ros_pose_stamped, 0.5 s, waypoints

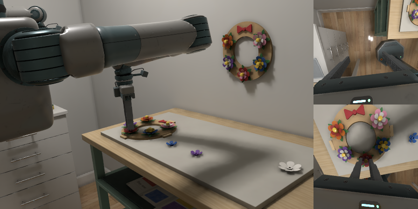R 469 33 60, 0 -1 -100, -46 -89 0, 27. L 353 475 274, 0 0 -100, 0 -100 0, 128. Base. Camera -174 -881 401, 64 73 -23, 74 -67 -9
right_pose: {position: {x: 0.4689, y: 0.0326, z: 0.0599}, orientation: {x: 0.972, y: -0.236, z: 0.001, w: 0.002}}
right_gripper: {position: 0.0271}
left_pose: {position: {x: 0.3526, y: 0.4748, z: 0.2739}, orientation: {x: 1.000, y: 0.000, z: -0.001, w: 0.001}}
left_gripper: {position: 0.1280}
base: {forward: 0.0000, left: 0.0000, turn_left: 0.000}

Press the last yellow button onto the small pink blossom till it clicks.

right_pose: {position: {x: 0.4750, y: 0.0322, z: 0.0917}, orientation: {x: 0.972, y: -0.236, z: 0.002, w: 0.003}}
left_pose: {position: {x: 0.3527, y: 0.4747, z: 0.2738}, orientation: {x: 1.000, y: 0.000, z: -0.001, w: 0.001}}
base: {forward: 0.0000, left: 0.0002, turn_left: 0.000}
